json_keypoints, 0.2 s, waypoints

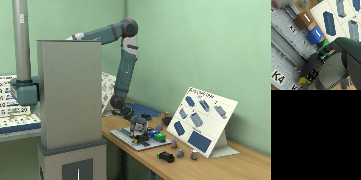R -40 -384 40, -19 -3 -98, -3 -100 4, 53, tips 15 1 124, 15 93 125, 6 45 62. Base. Camera -1182 362 556, 83 -52 -19, -52 -85 2
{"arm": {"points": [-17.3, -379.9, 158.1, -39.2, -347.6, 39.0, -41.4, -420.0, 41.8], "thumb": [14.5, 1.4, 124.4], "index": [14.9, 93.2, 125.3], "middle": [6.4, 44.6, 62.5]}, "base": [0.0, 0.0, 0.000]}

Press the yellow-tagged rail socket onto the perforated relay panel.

{"arm": {"points": [-17.6, -379.7, 153.1, -39.4, -355.4, 34.1, -41.1, -412.4, 36.5], "thumb": [15.3, 25.3, 123.5], "index": [16.2, 69.0, 125.3], "middle": [6.4, 44.2, 63.2]}}
